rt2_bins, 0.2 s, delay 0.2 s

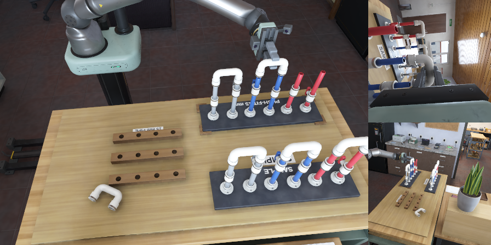R 469 667 261, 100 0 1, -1 0 100, 20. Base. Camera 1077 370 803, -60 2 -80, 8 100 -4

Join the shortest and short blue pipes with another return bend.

0 127 128 123 128 128 129 255 128 128 128
